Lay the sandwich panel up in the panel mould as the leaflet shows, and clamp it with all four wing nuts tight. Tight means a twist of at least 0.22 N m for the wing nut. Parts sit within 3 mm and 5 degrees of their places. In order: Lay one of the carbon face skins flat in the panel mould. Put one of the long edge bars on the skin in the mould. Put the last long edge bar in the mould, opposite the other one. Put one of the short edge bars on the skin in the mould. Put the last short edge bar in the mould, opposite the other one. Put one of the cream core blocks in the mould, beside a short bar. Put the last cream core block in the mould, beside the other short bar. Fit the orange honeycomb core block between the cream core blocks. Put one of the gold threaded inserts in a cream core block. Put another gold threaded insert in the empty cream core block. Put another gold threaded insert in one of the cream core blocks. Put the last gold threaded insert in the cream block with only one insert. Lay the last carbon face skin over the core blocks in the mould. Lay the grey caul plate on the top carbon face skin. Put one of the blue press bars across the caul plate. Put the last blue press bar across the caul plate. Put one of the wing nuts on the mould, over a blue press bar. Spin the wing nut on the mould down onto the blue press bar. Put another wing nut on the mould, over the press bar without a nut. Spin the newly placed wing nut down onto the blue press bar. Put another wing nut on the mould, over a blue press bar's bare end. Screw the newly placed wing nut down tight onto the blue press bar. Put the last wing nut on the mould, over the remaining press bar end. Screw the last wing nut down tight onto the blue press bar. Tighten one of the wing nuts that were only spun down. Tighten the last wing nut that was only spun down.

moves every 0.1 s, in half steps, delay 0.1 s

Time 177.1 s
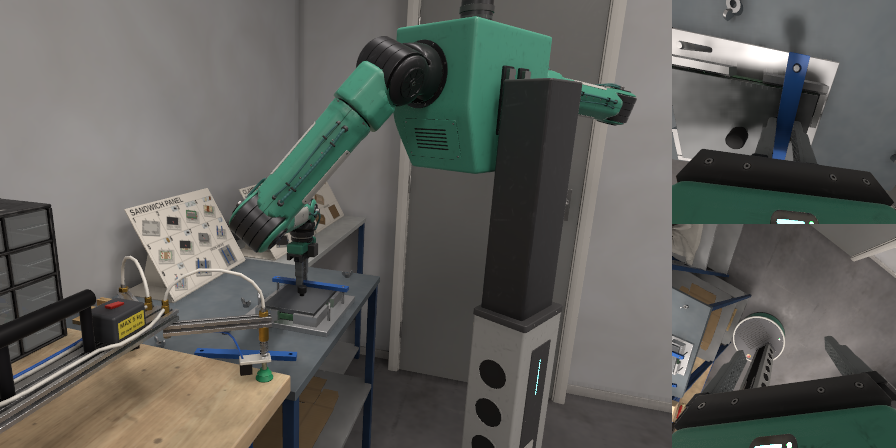C514 R629533652500600500593500536110e712500613 L476632571499600499531502595021e463564481

L502506496
L500506496
L500508496
L499498497500500500500
hold
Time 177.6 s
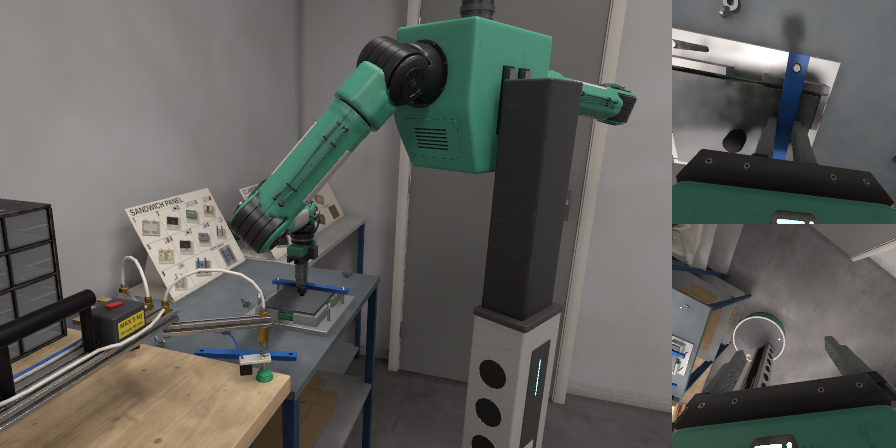C514 R629533652500600500593500536110e712500613 L477633571499600499531501595021e463565481

hold
hold
hold
hold
L500500496500500500512
hold
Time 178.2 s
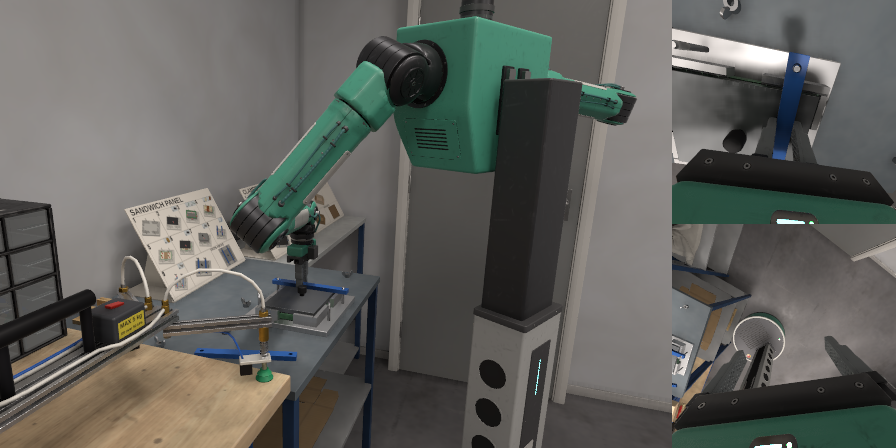C514 R629533652500600500593500536110e712500613 L476633571499600499531501595021e463565481

hold
hold
hold
L501498498
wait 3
L498474495
L494452485
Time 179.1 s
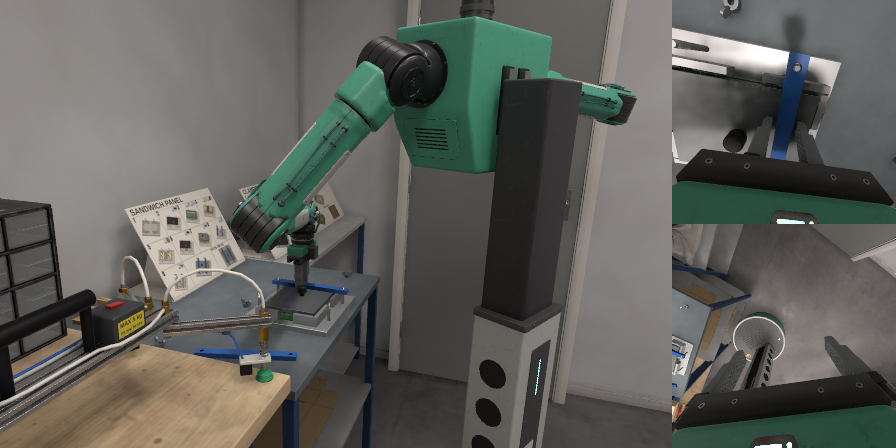C514 R629533652500600500593500536110e712500613 L477633571499600499531501595033e463565481

L480454453501496498500
L470472417501492498503
L463484397501490498500
L462490395500490500500
L461492397500490500500
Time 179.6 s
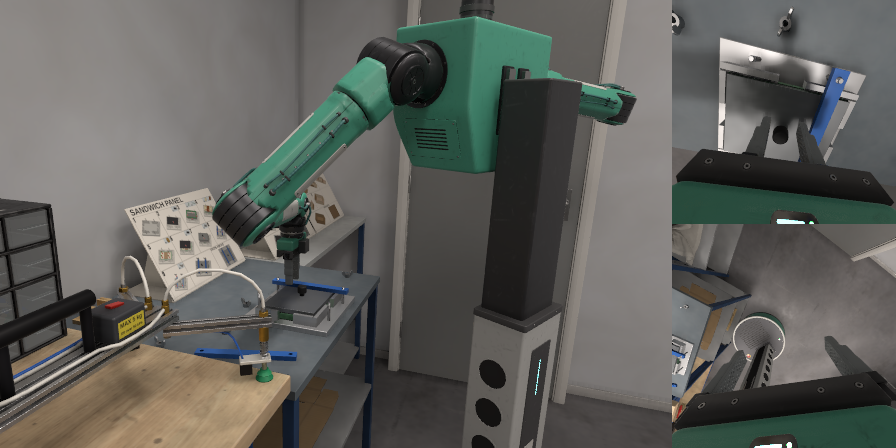C514 R629533652500600500593500537110e712500613 L470624554500600500526500597036e458557466

L462492399500490500500
L460492398500488500500
L461492397501490498500
L462492395501490498500
L461490397500490500503
